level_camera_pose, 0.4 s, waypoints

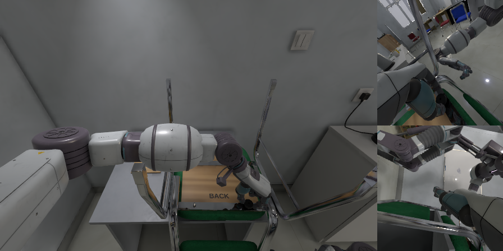R 320 706 215, -69 37 62, -72 -33 -61, 0, tips 83 118 98, 33 101 130, 7 105 137. L 220 562 307, 0 100 0, -96 0 27, 11, tips 17 -37 153, 27 -81 154, 9 -55 87. Base. Head 0 35. Camera 1402, 0 58 81, 100 0 0
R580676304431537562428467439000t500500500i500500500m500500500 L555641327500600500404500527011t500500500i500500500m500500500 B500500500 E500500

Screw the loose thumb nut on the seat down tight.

R580677304430537561428466439000t501500500 L555641327500600500404500527000t496476496i506521494m500500499 B499500500
